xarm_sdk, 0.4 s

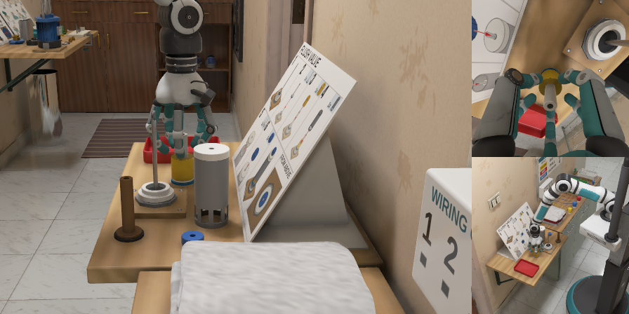R 477 320 816, 0 -1 -100, -98 18 0, 53, tips 0 -34 147, 33 -11 146, 20 28 147, -20 28 147, -33 -11 146. Camera 758 -690 1157, -16 93 -33, 98 18 2
arm.set_servo_cartesian([476.9, 319.9, 816.0, -179.9, -0.3, -100.3])
arm.set_gripper_position(284)
arm.move_thumb(0.0, -34.0, 146.8)
arm.move_index(32.7, -10.8, 146.1)
arm.move_middle(20.2, 27.9, 146.7)
arm.move_ring(-20.5, 28.3, 146.9)
arm.move_little(-32.9, -10.8, 146.5)

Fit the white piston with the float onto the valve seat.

arm.set_servo_cartesian([477.1, 319.9, 821.0, -180.0, -0.4, -101.8])
arm.set_gripper_position(130)
arm.move_thumb(0.0, -18.0, 146.9)
arm.move_index(19.0, -6.0, 147.1)
arm.move_middle(11.0, 15.8, 146.9)
arm.move_ring(-11.1, 15.7, 147.0)
arm.move_little(-18.8, -5.8, 147.1)
